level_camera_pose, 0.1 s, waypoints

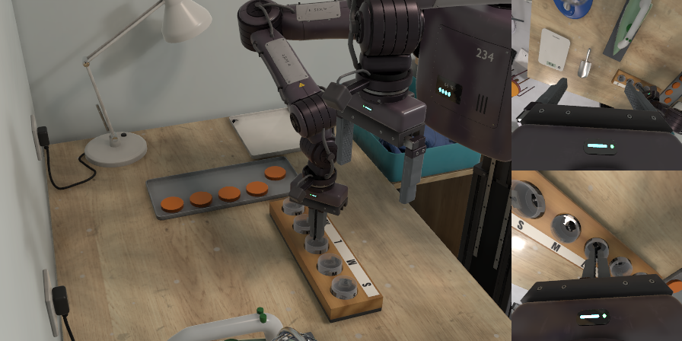R 119 895 1170, 0 100 0, -87 0 49, 4. L 154 505 788, 0 100 0, -59 0 81, 110. Base. Camera 1774, -1 53 84, 100 1 0
R530724542500600500413500549004 L539626447500600500441500581110 B500500500

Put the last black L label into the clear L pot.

R530726542500600500414500550000
